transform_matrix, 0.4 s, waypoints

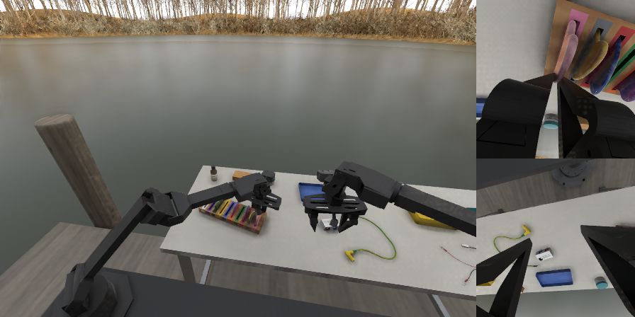R 292 -182 1040, 3 -5 -100, -7 100 -5, 66. L 455 9 902, 26 -8 -96, 28 96 0, 5. Camera -119 14 1526, 83 13 -55, 16 -99 0
right matrix: -0.997 -0.066 0.031 0.292 -0.068 0.996 -0.052 -0.182 -0.028 -0.054 -0.998 1.040; gripper: 0.066
left matrix: -0.923 0.283 0.262 0.455 0.271 0.959 -0.081 0.009 -0.274 -0.004 -0.962 0.902; gripper: 0.005

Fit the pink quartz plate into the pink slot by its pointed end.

right matrix: -0.997 -0.067 0.032 0.292 -0.069 0.996 -0.052 -0.182 -0.028 -0.054 -0.998 1.040
left matrix: -0.916 0.286 0.280 0.456 0.268 0.958 -0.103 0.009 -0.298 -0.019 -0.954 0.902; gripper: 0.001
